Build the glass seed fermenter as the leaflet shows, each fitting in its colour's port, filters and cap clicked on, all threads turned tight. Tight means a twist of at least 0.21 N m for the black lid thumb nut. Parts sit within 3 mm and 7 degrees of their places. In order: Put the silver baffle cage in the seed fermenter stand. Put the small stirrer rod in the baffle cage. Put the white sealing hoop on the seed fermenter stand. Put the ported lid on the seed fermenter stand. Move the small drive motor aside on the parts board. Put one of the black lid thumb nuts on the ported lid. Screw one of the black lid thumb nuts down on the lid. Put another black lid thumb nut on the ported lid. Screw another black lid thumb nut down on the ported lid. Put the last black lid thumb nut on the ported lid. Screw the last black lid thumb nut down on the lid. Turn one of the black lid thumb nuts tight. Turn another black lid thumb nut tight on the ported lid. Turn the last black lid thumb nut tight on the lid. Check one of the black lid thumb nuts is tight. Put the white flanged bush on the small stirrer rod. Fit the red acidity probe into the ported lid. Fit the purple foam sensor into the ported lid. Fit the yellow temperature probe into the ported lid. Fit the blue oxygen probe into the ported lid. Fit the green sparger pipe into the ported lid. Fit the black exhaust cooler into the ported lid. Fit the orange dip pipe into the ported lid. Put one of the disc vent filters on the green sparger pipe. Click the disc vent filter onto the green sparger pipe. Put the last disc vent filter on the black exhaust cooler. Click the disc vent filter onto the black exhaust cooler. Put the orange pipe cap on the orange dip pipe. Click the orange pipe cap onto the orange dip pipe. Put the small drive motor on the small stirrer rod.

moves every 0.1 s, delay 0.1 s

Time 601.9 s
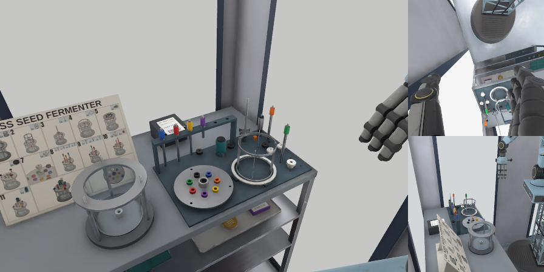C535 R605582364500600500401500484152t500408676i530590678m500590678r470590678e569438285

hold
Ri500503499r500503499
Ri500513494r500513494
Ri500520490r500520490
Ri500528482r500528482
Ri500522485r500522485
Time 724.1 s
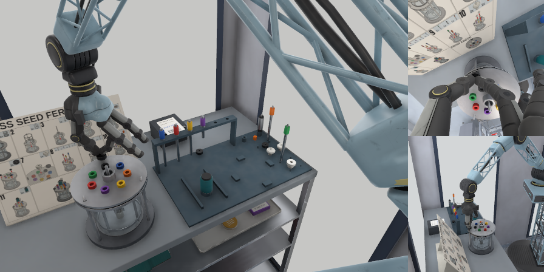C535 R423617404500600500599500487000t500486676i530620660m500505677r470616664e494483340

hold
R500501500499497500500
R501498500499481500500
R501495500500462500500m500499500
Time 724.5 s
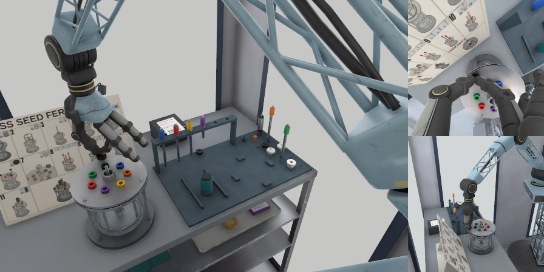C535 R423617404500600500599500486000t500486676i530620660m500506677r470616664e495483341

R501494500500452501500
R500495500500450501500
R500498501500450500500
R499500500500449500500
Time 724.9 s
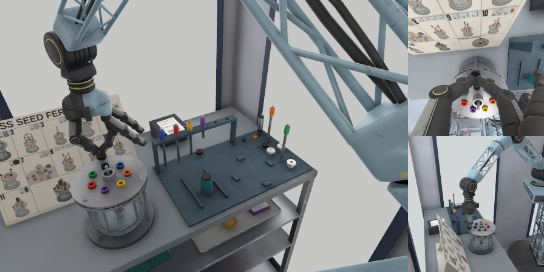C535 R423615404500600500586500551000t500486676i530620660m500507678r470616664e501483347

R500500500500449500500e516505519
R500500501499450501500
R501500501499450501500
R500500500500450501500
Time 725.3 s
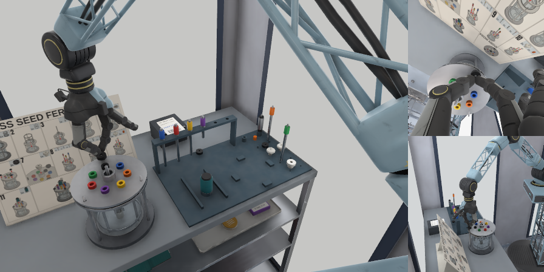C535 R423616404500600500540500592000t500486676i530620660m500507678r470616664e505484352

R499499499500450500500
R500500500500450500500
R500500500500449500500
R500500500500449501500e516510518
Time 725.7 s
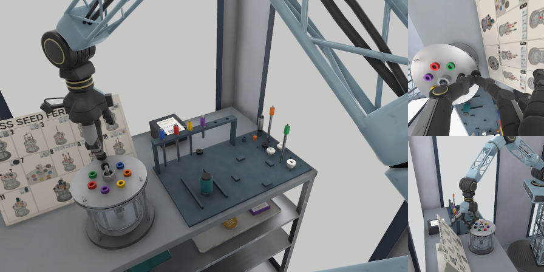C535 R423616404500600500462500592000t500486676i530620660m500507678r470616664e512488360

R500499499500450501500
R501501500499451500500
R500500500500451500500
R499500499500451500500
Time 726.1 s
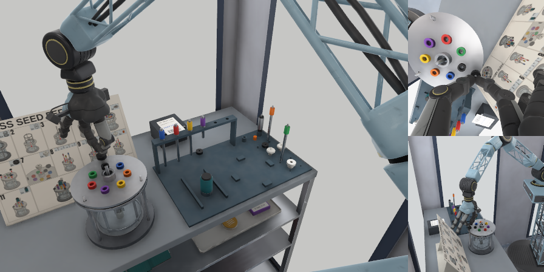C535 R423615404500600500411500545000t500486676i530620660m500507678r470616664e517492366

R500500499500452500500e513513516
R500500499500452500500
R501500500500452500500
R501499500500451500500
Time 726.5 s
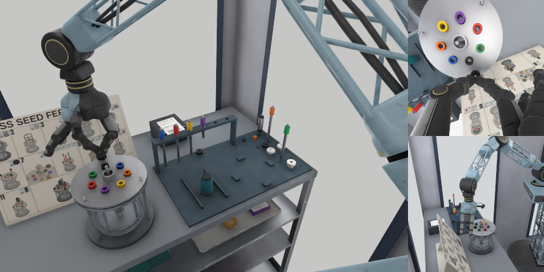C535 R423616404500600500401500486000t500486676i530620660m500507678r470616664e521496371

R500500499500452500500
R501501500500453500500e511516514
R500500500500453501500
R501500500500453500500
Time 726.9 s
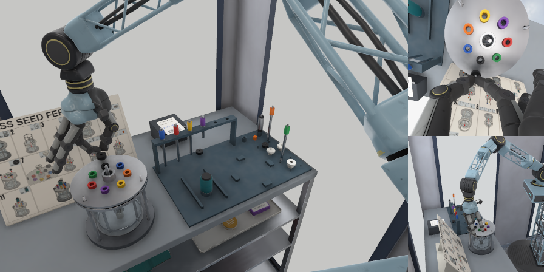C535 R423615404500600500432501427000t500486676i530620660m500507678r470616664e525501376

R500499500500453500500
R500501499500454500500
R501502500500454500500e509517512
R501505500500453500500
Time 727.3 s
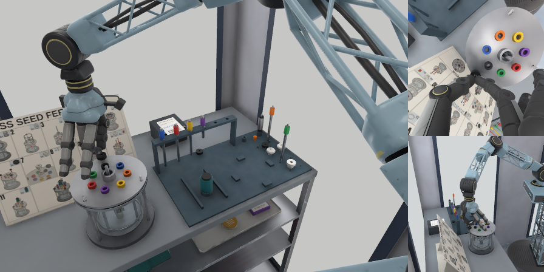C535 R423616404500600500500500400000t500486676i530620660m500507678r470616664e529508382

R500506500500461500500
R500506500500493500500
R500505499500526500500
R500505500500543500500e494491493
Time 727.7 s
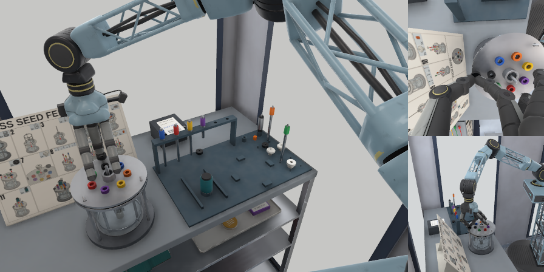C535 R423618404500600500531500405000t500486676i530620660m500506677r470616664e530510383

R499505500500547500500e493491493
R499504500500548500500m500498500
R499504500500548500500
R500504501500548500500
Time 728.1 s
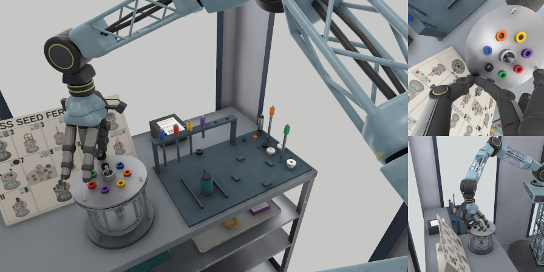C535 R423618404500600500475500403000t500486676i530620660m500506677r470616664e528506380

R500504501499548500500m500498501e490489490
R500504501499549500500e490490490
R500504501500549500500m500500501e490490490
R500505501500550499500
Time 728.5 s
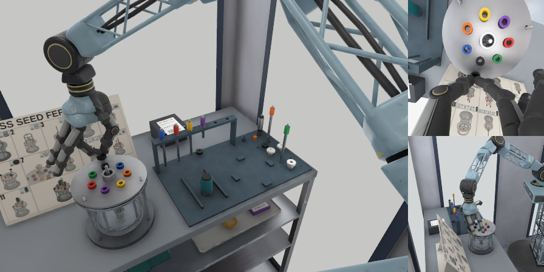C535 R423618404500600500421500439000t500486676i530620660m500505677r470616664e524501376

R501505501500550499500
R501505502500550500500
R501505501500549500500
R501505501500550499500e488491488
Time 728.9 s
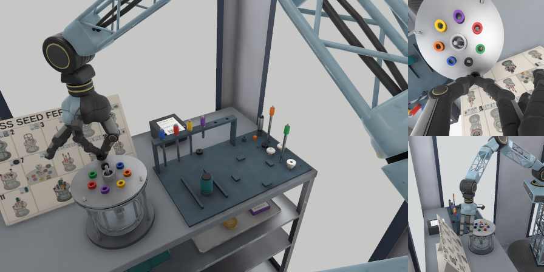C535 R423618404500600500401500512000t500486676i530620660m500505677r470616664e518494369

R501505501500550499500
R502505501500551499500
R502505501500551500500
R502505501500552500500
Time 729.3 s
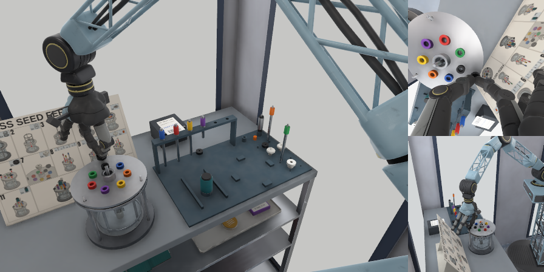C535 R423618404500600500432500573000t500486676i530620660m500506677r470616664e513490363

R502505501500552499500e486494486
R503505501500552499500
R503505501500551499500
R503505500500551499500
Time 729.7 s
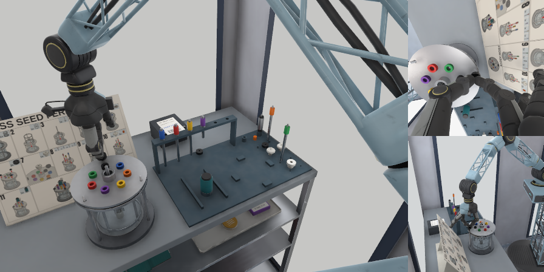C535 R423618404500600500496500600000t500486676i530620660m500505677r470616664e508487356

R502505500500552499500m500499501
R502505499500552499500m500500501
R502505499500552499500e486498486
R502505499500552499500e486498486
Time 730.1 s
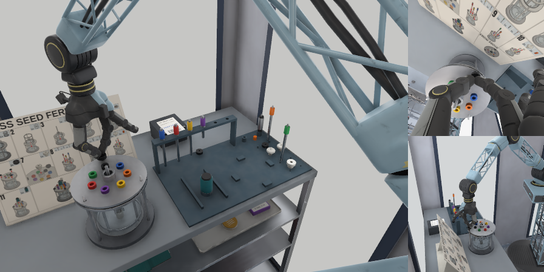C535 R423618404500600500556500583000t500486676i530620660m500505677r470616664e503485351

R502505499500552500500
R501505499500551500500
R501503499500551499500
R501502499499547499500
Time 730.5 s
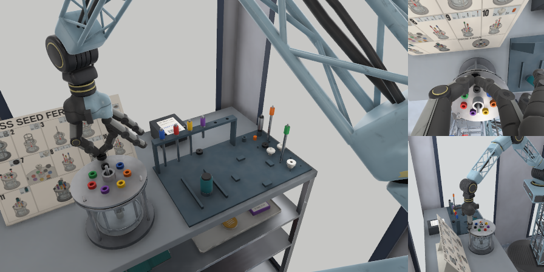C535 R423618404499600500596501526000t500485676i530620660m500505677r470616664e498483345

R500502499500530499500
R501502499500512500500
R501502500500503500500
hold
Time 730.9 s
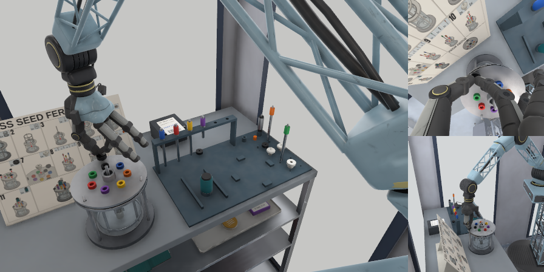C535 R423617404500600500599500483000t500485676i530620660m500505677r470616664e493483340

hold
R500499500500480500500
R500495500500460500500e515499513
R501494500500450500500e518499517
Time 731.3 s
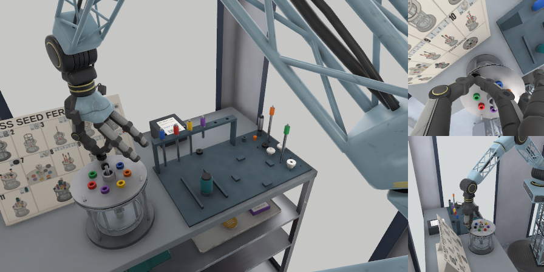C535 R423617404500600500600500500000t500486676i530620660m500506678r470616664e496483342

R501495501500450500500e517501517
R500498500499450500500
R499500500499449500500
R500500500500449501500
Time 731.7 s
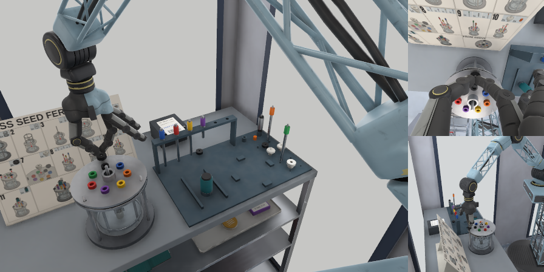C535 R423616404501600500576500565000t500486676i530620660m500506678r470616664e502484349

R500500500500450501500
R500499500500450501500
R500500501499450500500e516507519
R500500500500450500500
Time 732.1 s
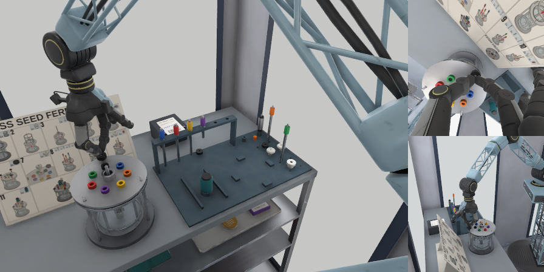C535 R423616404500600500523500597000t500486676i530620660m500506678r470616664e506485353

R500500500500450500500
R500500499500449501500
R500500500499449500500
R500500500499450500500e515512518
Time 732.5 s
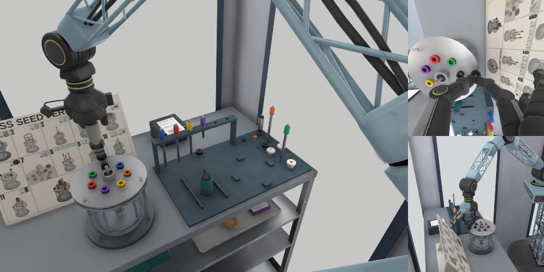C535 R423616404500600500445500584000t500486676i530620660m500506678r470616664e513488362

R499500499500451500500
R500500499500451501500
R500500499500451501500
R501500500500452500500e513513515
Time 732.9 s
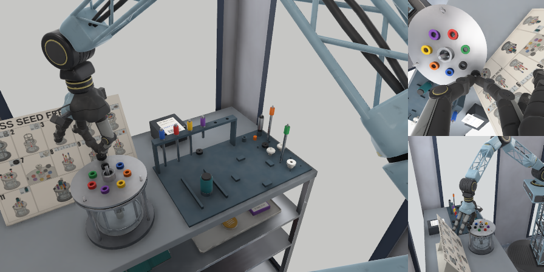C535 R423616404500600500407500537000t500486676i530620660m500506678r470616664e517492367

R500500500500452500500
R500500500500452500500
R500499500500452500500
R500500499500452500500
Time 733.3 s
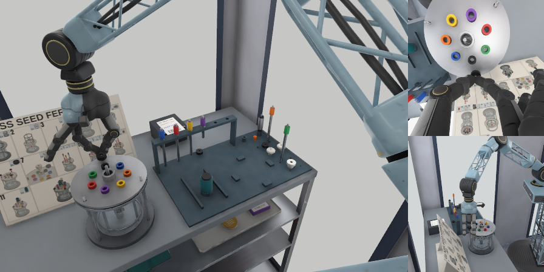C535 R423616404500600500408500461000t500486676i530620660m500506678r470616664e523498373

R501500500500452500500e512515514
R501500500500453500500
R501500500500453500500
R500500499500453500500
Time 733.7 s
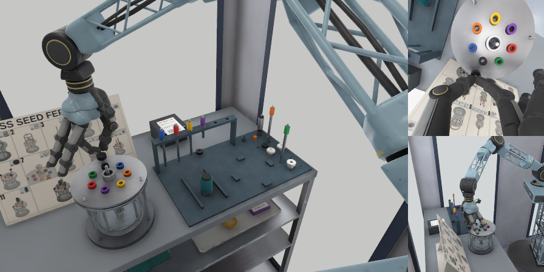C535 R423616404500600500452500412000t500486676i530620660m500506678r470616664e527504379

R500500499500454500500e509516512
R501502500500454501500
R501505500500453501500
R501507500500461500500
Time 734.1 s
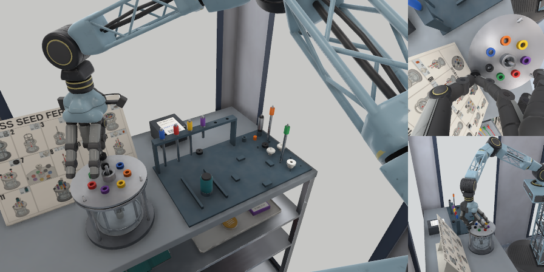C535 R423616404500600500516500401000t500486676i530620660m500506678r470616664e531510383

R500506499500493500500
R500506500500526500500e495497497
R499505500500543500500e492492493
R499505500500547499500e491490492
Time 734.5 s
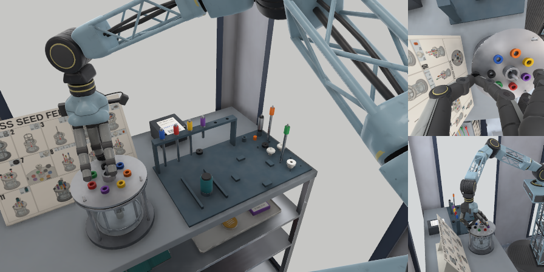C535 R423618404500600500516500401000t500486676i530620660m500505677r470616664e530509383

R499505500500548499500m500498500
R499505500500549500500
R499505501500549500500
R500505501500548500500e491489490
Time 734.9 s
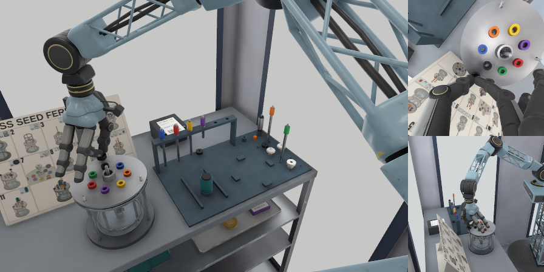C535 R423618404500600500460500408000t500486676i530620660m500505677r470616664e527505379

R500505501500548500500e491490490
R500505502500549500500m500499501e490490489
R500505502500550500500e488489488
R501505501500550500500
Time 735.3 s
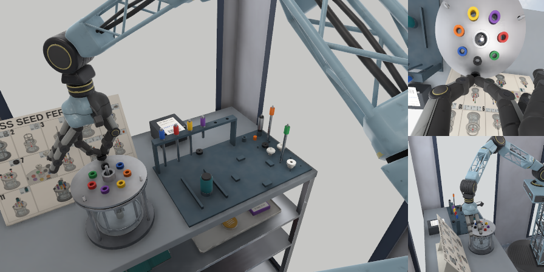C535 R423618404500600500408500461000t500486676i530620660m500505677r470616664e522499373

R501505501500550500500
R501505501499550500500
R501505501499550499500
R502505501500551499500e487492488
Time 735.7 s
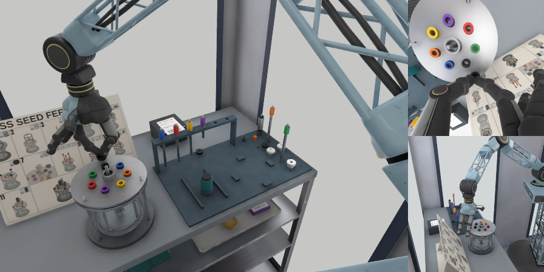C535 R423618404500600500402500520000t500486676i530620660m500505677r470616664e518494369

R502505501500551499500
R502505501500552500500
R502506501500552499500
R502506500500552499500
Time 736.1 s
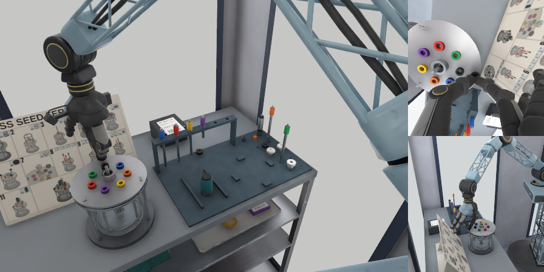C535 R423618404499600500446500584000t500486676i530620660m500505677r470616664e512489361

R502506500500552499500
R503506499500552499500e486495486
R502506499500552499500
R502506499500552499500
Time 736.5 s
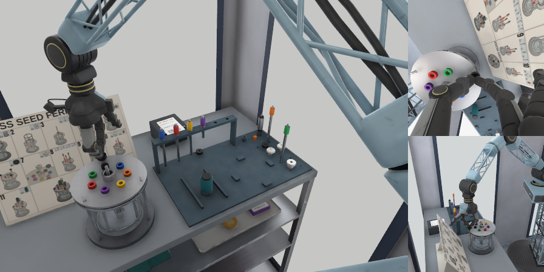C535 R423618404500600500514500599000t500486676i530620660m500505677r470616664e506486355

R502506499499552499500m500500501
R502506499499552500500
R502506499500552500500
R501506498500552499500m500500501e484498484
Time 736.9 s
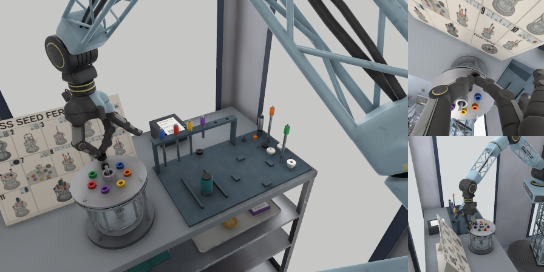C535 R423618405499600500576501565000t500486676i530620660m500505677r470616664e500484348

R501505498500552499500e484500485
R500503498499552499500e484500485
R500502498500547499500
R500502499500530499500
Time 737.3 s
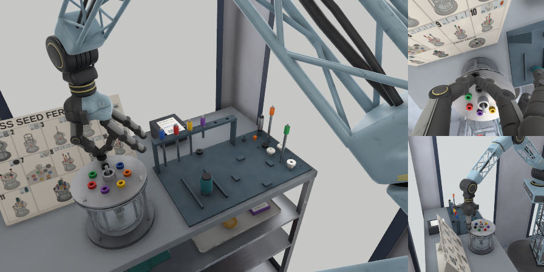C535 R423618404499600500600501509000t500486676i530620660m500505677r470616664e496483343

hold
hold
R501502500500497500500
R500499500500481500500
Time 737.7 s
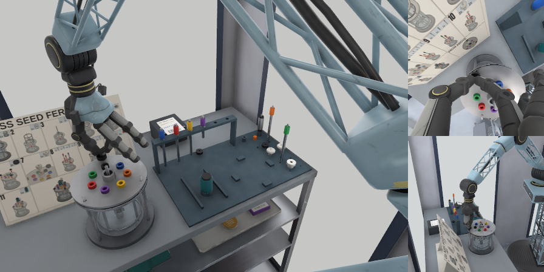C535 R423618404500600500599500483000t500485676i530620660m500505677r470616664e494483340

R500495500500463500500
R501494501499452500500
R501495501499450501500
R500498501500449501500e518502519
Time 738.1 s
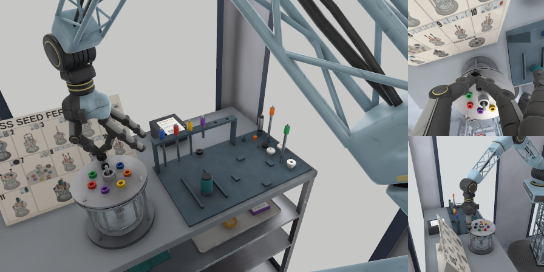C535 R423616404501600500597499526000t500486676i530620660m500506678r470616664e497483343

R499500500500449501500
R500500500500450500500
R500500500499450500500
R500499500499450501500
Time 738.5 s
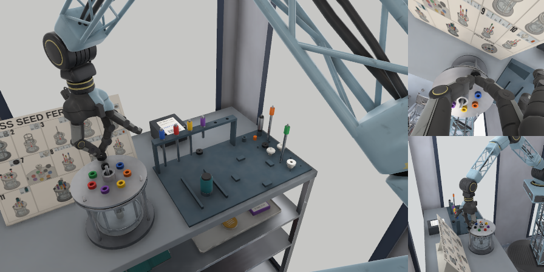C535 R423616404500600500556500583000t500486676i530620660m500506678r470616664e503484350

R500500500500450501500
R500500500500450501500e516508518
R499500499500449500500
R500500501500449500500
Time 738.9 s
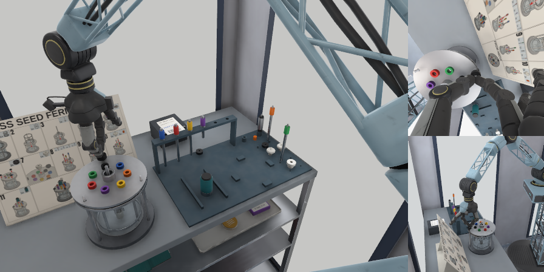C535 R423616404500600500488500599000t500486676i530620660m500506678r470616664e509486357

R500499500500450500500
R500500499500450500500
R500500500499450500500e515512518
R500500500499451500500
